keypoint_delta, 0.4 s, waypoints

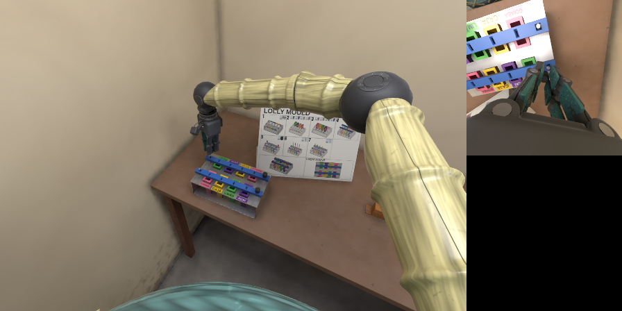R -88 610 658, 0 100 -1, -56 0 83, 13. Base. Camera 778, 0 71 71, 100 0 0

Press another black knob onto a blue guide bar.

R492516500497500508504499497 B500500500
